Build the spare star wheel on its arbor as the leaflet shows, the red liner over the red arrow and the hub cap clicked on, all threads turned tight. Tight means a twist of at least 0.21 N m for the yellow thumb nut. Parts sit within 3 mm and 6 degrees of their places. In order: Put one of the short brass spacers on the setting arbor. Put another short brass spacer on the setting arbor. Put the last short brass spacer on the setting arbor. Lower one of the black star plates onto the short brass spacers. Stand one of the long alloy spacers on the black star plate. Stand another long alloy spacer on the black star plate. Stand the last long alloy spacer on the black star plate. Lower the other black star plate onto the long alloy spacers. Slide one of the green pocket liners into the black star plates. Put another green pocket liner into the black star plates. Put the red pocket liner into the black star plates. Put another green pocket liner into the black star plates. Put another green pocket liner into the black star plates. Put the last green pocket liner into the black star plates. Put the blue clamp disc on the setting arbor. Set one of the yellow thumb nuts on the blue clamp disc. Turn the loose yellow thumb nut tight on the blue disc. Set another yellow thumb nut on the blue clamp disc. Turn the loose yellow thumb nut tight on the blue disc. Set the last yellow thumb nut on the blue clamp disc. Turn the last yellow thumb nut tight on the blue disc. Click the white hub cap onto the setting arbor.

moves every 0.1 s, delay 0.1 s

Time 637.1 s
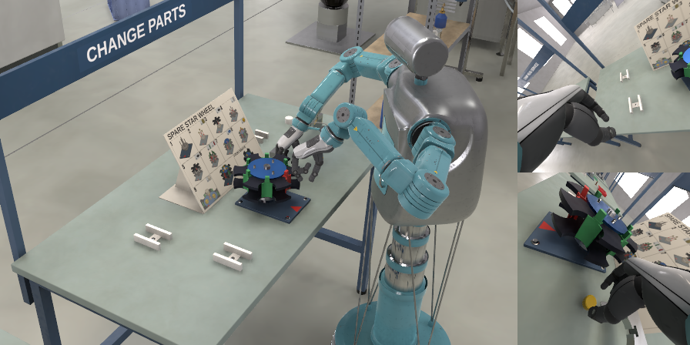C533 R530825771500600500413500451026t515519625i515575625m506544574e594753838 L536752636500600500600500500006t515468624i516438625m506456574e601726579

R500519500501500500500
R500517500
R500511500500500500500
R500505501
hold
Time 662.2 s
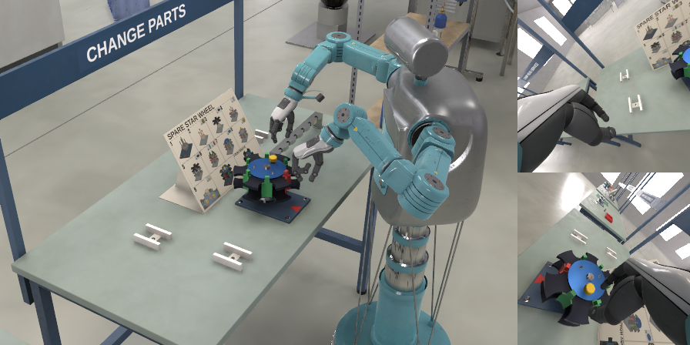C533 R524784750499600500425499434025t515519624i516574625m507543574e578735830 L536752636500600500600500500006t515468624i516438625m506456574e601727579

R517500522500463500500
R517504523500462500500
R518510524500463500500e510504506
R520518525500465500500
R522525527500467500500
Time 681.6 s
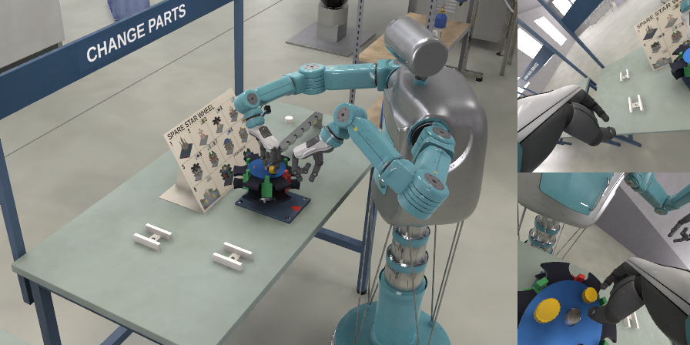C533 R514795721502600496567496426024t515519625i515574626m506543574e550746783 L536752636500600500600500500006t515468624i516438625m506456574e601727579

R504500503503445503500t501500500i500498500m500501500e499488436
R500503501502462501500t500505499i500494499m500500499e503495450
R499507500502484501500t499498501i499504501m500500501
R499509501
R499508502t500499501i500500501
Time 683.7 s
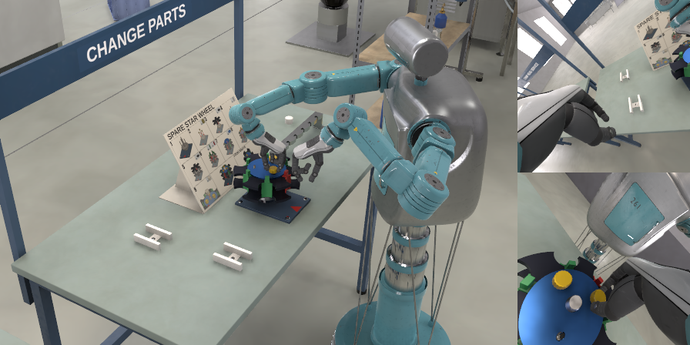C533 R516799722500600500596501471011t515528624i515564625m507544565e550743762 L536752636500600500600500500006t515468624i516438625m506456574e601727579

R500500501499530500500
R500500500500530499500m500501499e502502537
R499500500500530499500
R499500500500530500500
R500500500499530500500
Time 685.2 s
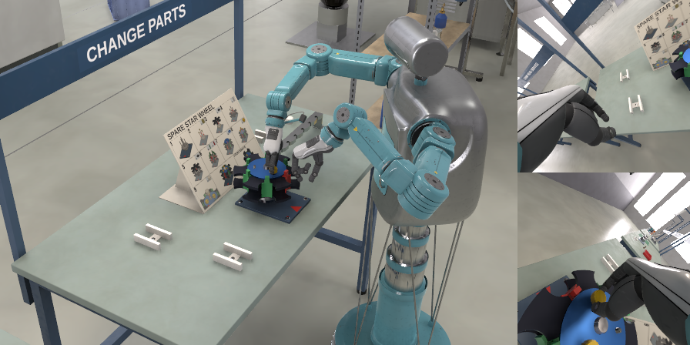C533 R516799722500600500466500406011t513528624i515564625m507545563e558738806 L536752636500600500600500500006t515468624i516438625m506456574e601727579

R500499501500530500500
R501499501500530500500
R501500500500530500500t506529489
R501500500500530500500
R501499500501530500500
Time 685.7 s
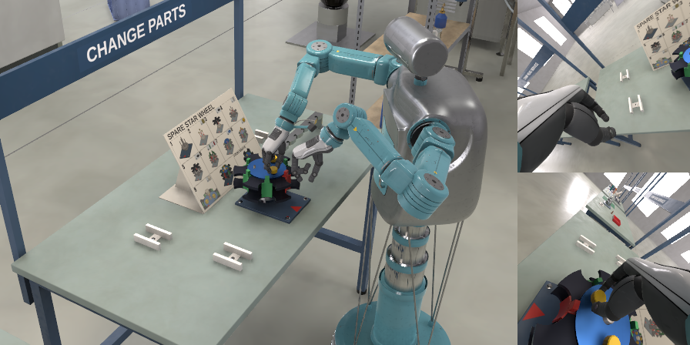C533 R516799722500600499422500437011t513528624i515564625m507545563e558735806 L536752636500600500600500500006t515468624i516438625m506456574e601727579

R501500500501530500500e492501484
R501500500501530500500
R501499500501530500500
R501499500501530500500
R501499500501530500500
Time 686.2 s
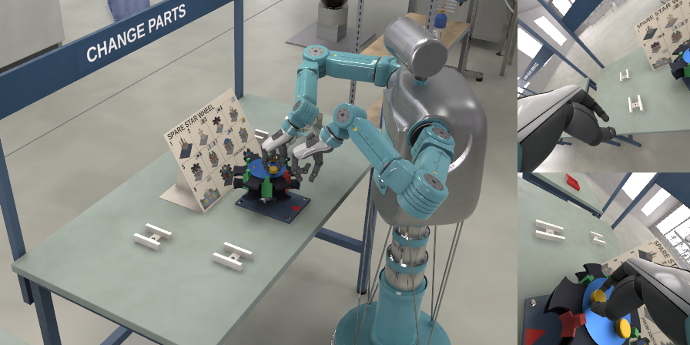C533 R516799722500600500401500487011t514528624i515564625m507545563e554737798 L536752636500600500600500500006t515468624i516438625m506456574e601727579

R501499500501530500500e492501473
R501499500501530500500
R501499499501530500500
R501499499500530500500
R501499499500530500500
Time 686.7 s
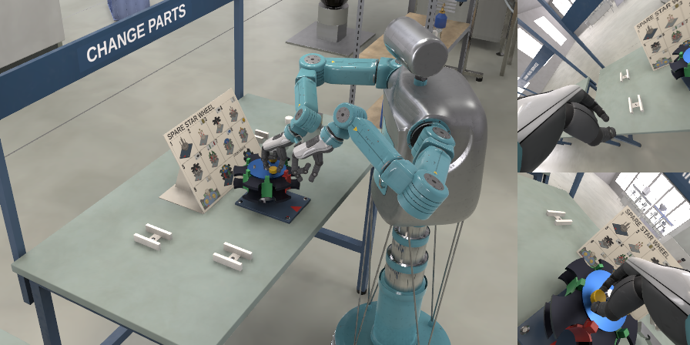C533 R516799722500600500409500540011t514528624i515564625m507545563e550739785 L536752636500600500600500500006t515468624i516438625m506456574e601727579

R501499499501530500500e497501473
R501500499501530500500e498489473
R501499499501529500500e499482473
R501499499500520499500e499487480
Rt506529489i505471488
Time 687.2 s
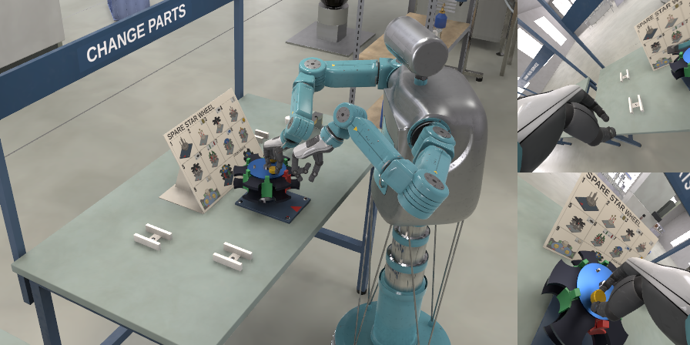C533 R516799723500600500441500581011t514528624i515564625m507545563e549737772 L536752636500600500600500500006t515468624i516438625m506456574e601726579

hold
R501499499
Rt505525491i503474489
Rt502511497i500489497
Rt500499500i499500500
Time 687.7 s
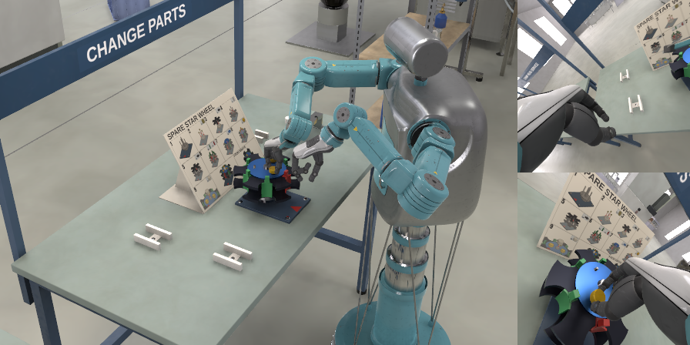C533 R516799723500600500444500583011t515528624i517564626m507545563e549736770 L536752636500600500600500500006t515468624i516438625m506456574e601727579

Rt500499500i501501500
Rt500498500i501501500
Rt500498500i501501500
Rt500496500i500503500m500500501
Rt500495500i499505499m500499505
Rm500498507
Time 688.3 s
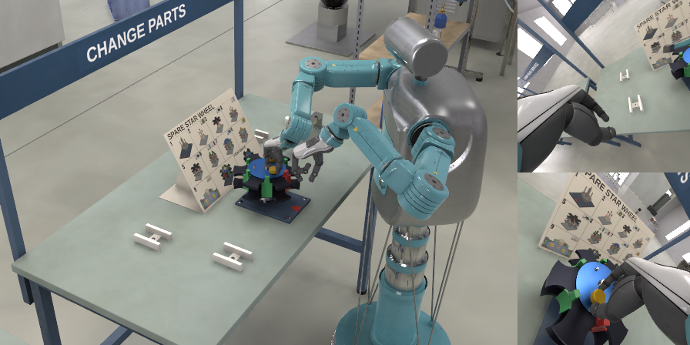C533 R516799722500600500444501583017t515525624i517569626m507545563e549736770 L536752636500600500600500500006t515468624i516438625m506456574e601727579

Ri499502499m499499507
R500500500501499500500m499500506
R500500500500482501500i499500500
R500500499500461501500e501489527
R500500500500449500500
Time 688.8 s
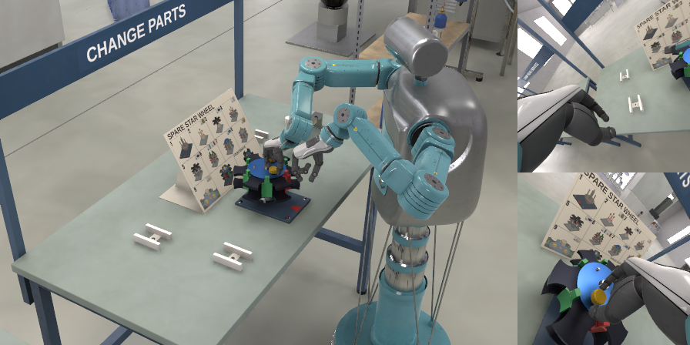C533 R516799722500600500436500577022t515521624i516572625m506543573e549735772 L536752636500600500600500500006t515468624i516438625m506456574e601727579

R501500500500446500500m500501501e507486545
R501500500500445500500
R500500500500445499500m500500501
R500500501500445499500e514495542
R500500501499446500500
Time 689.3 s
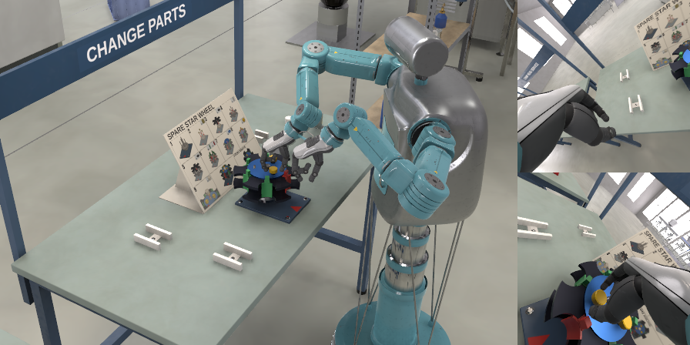C533 R517799722500600501401500490022t515521624i515573625m506544574e553730794 L536752636500600500600500500006t515468624i516438625m506456574e601726579

R500500500499453500500e510488520
R499499500499463500500
R499499500499468499500
R499500500500469499500
R498499500500469501500
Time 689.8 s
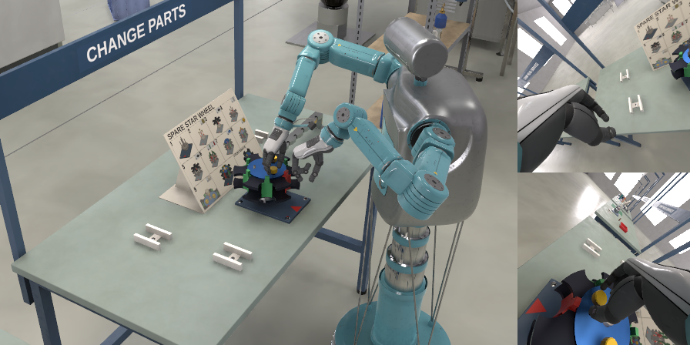C533 R517799722500600500438501422022t515521624i515573625m506543574e557725804 L536752636500600500600500500006t515468624i516438625m506456574e601727579

R499500500500469501500e498531503
R500500500500469500500e498542502
R500501501500463499500e496545492
R500501500500454500500
R500501500500448500500
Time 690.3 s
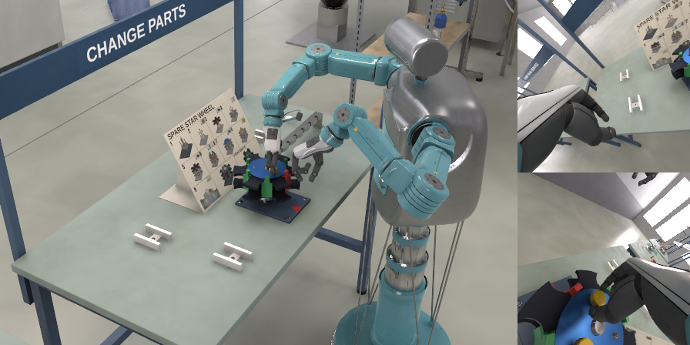C533 R516799722500600500492500400022t515521624i515573625m506543574e556740803 L536752636500600500600500500006t515468624i516438625m506456574e601727579

R500500499500446500500
R501500499500445500500
R501500500500445501500e488494436
R500500500501445501500
R499499500501445501500
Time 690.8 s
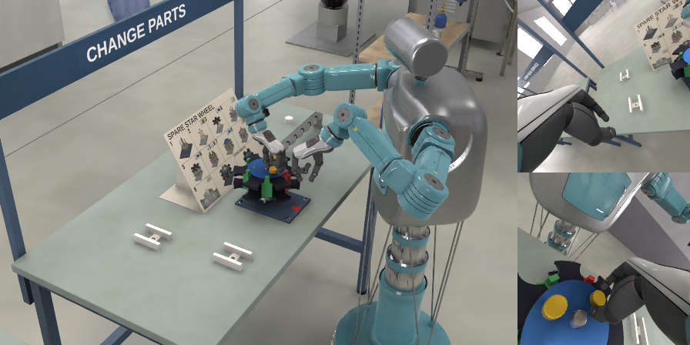C533 R517799722501600499578498437022t515521624i515573625m506543574e550745778 L536752636500600500600500500006t515468624i516438625m506456574e601727579

R500499500501458501500t501505500i500496500
R500499500502480501500
Ri500495500
Rt500499500i500495500
Ri500495500
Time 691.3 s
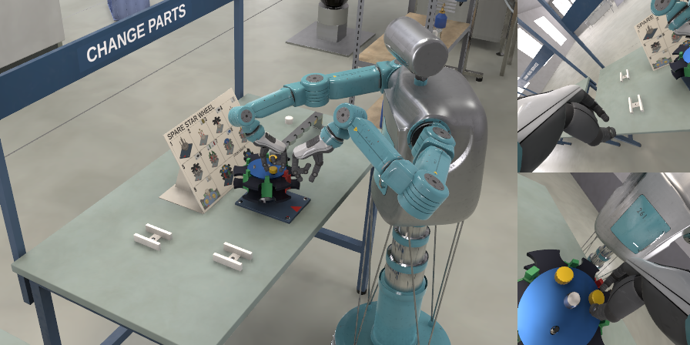C533 R517799722501600499599499489017t515524624i515569625m506543574e550743756 L536752636500600500600500500006t515468624i516438625m506456574e601727579

Ri500495500
Ri500495500
Rt500501500i500499500
Rt501509498i501492497m500500499
Rt502519495i503482493m500500497
Rt503528491i505473489
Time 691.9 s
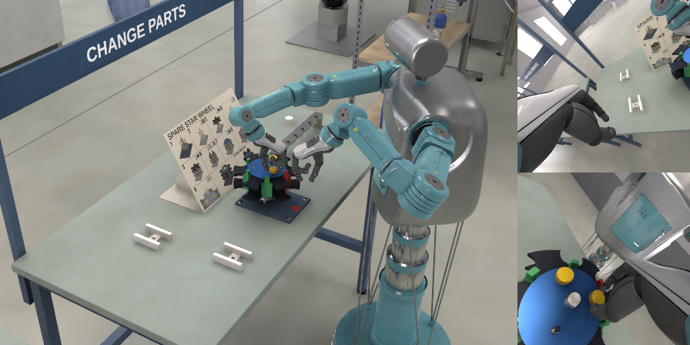C533 R517799722501600500599499489013t515526624i516563625m506543574e550743756 L536752636500600500600500500006t515468624i516438625m506456574e601727579

Rt503528490i505473488m500500497
Ri505472488m500500497
Rm500500497
Rm500500497
Rm500500497
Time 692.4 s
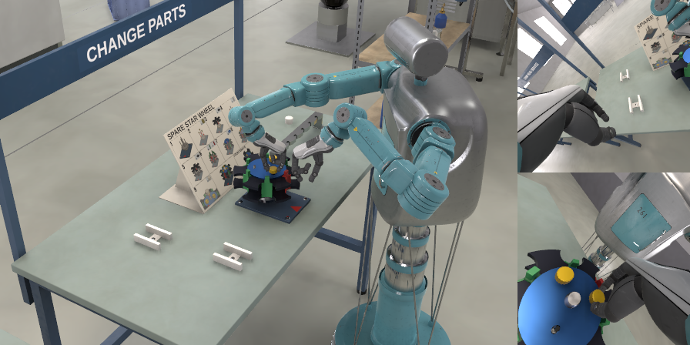C533 R517799722501600500599499489011t515527624i517563625m506543569e550743756 L536752636500600500600500500006t515468624i516438625m506456574e601727579

hold
R499500501500507500500m500500497
R499500501500519501500e495499527
R500500501500527501500
R500500501500530500500m500501498
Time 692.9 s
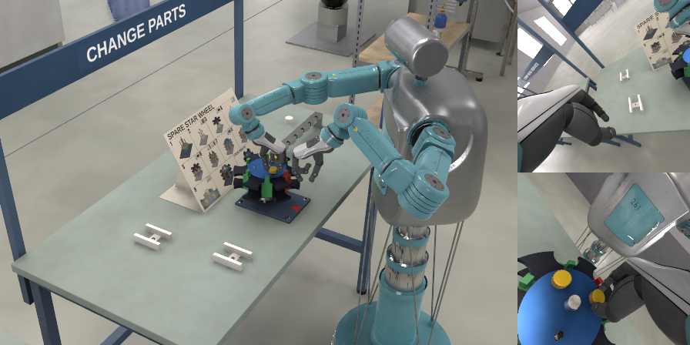C533 R517799722500600500596500472011t514528624i518563625m506544565e550743760 L536752636500600500600500500006t515468624i516438625m506456574e601727579

R500500501500530500500
R500500500500530500500t507527491e502500540
R500500501499530500500
R500500501499530500500
R500500501500531500500
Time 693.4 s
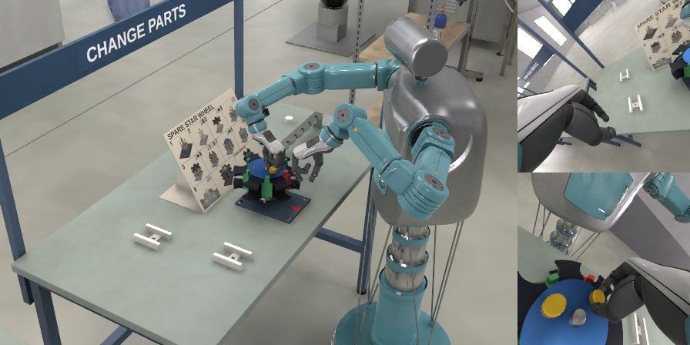C533 R516799722500600500568500427012t513527624i518563625m506545563e550744781 L536752636500600500600500500006t515468624i516438625m506456574e601727579

R501500501500531500500
R501500501499530500500e509495532
R501500501499530500500t508527490
R501500501500530500500
R502500501500530499500
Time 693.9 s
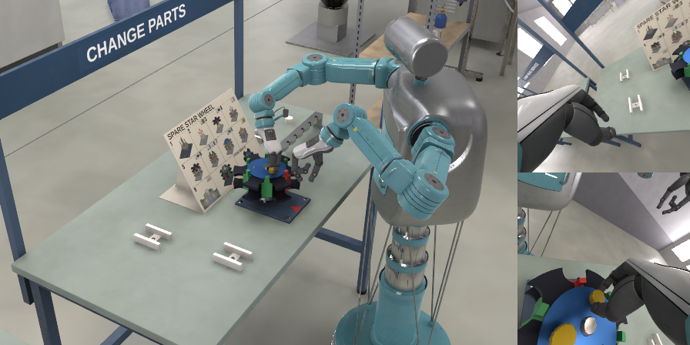C533 R516799722499600500519501402012t514527624i518563625m506545563e554743797 L536752636500600500600500500006t515468624i516438625m506456574e601727579

R502500501500530499500
R503500500500530500500e507482516
R503500500500530500500
R503500500499530500500
R503500500499530500500
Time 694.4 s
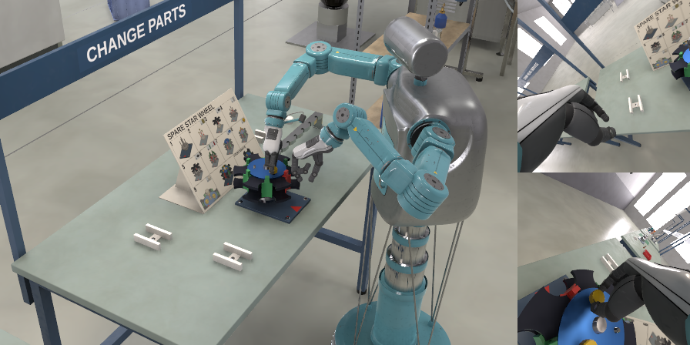C533 R516799722500600501466501406012t515527624i518563625m506545563e557736805 L536752636500600500600500500006t515468624i516438625m506456574e601727579

R503500500500530499500
R503500499500530499500
R503500499500530500500
R503500499500530500500t509527490e496501492
R503500499500530500500
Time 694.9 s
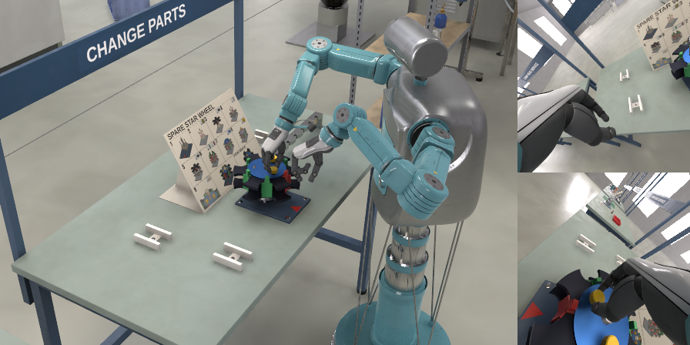C533 R516799722500600500422500437011t513528624i518563625m506545563e557732805 L536752636500600500600500500006t515468624i516438625m506456574e601727579

R503500498500530500500
R503500498500530500500
R503500498500526500500e492501481
R503500498500518500500t512527490i502472488
R503499498500512499500
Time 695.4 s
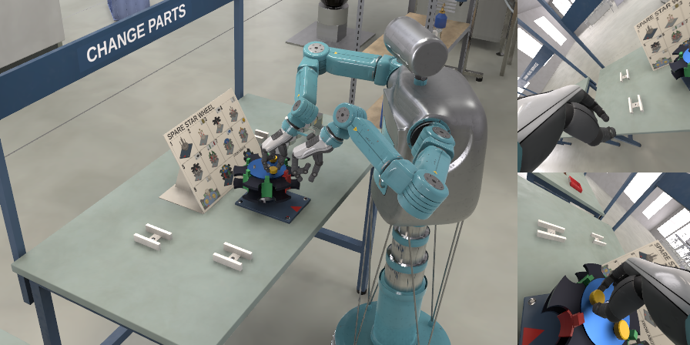C533 R516799723500600500402500482011t511528623i518563625m506545563e554733798 L536752636500600500600500500006t515468624i516438625m506456574e601727579

R503499498500510499500t515527490
R503500498500510500500
R503500498500511500500
R502499497500511500500t516527490
R502500497500511499500
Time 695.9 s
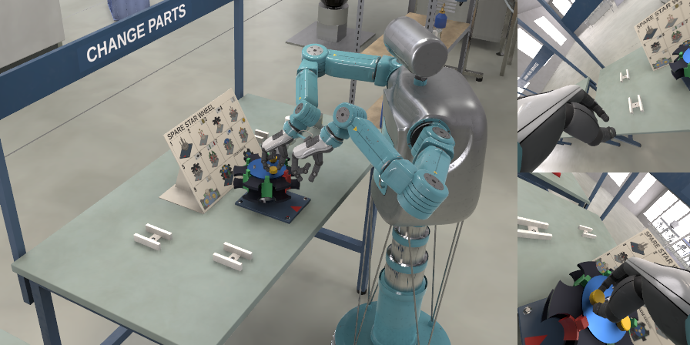C533 R516799723500600500400500502011t511528623i517563625m506545563e552734793 L536752636500600500600500500006t515468624i516438625m506456574e601727579

R503500497500510499500
R503499497500510500500t517528489
R500500499500497500500
hold
hold
